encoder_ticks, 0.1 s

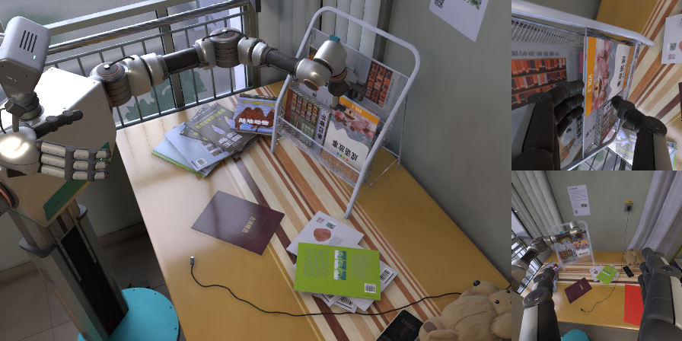R joints 99 47 -30 107 -76 80 -73, 420 -145 856, 50 81 -33, 85 -53 -3, 126, tips 0 -75 145, 23 74 147, 0 74 147, -23 74 147. L joints 87 61 -82 76 62 -90 81, 660 667 428, 18 40 -90, -35 -83 -44, 41, tips 0 32 145, 23 -27 147, 0 -27 147, -23 -27 146. Torso joints 881. Base. Camera 1005 -575 1444, -34 60 -72, 89 45 -4
3171,2581,1703,3266,1188,2956,1220,126,0,-75,145,23,74,147,0,74,147,-23,74,147,3034,2741,1116,2914,2749,1024,2970,41,0,32,145,23,-27,147,0,-27,147,-23,-27,146,881,0,0,2048

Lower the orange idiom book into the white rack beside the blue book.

3169,2582,1703,3268,1188,2955,1221,126,0,-75,145,23,74,147,0,74,147,-23,74,147,3052,2761,1100,3018,2745,975,3045,39,0,30,145,23,-28,146,0,-28,147,-23,-28,146,882,0,0,2048
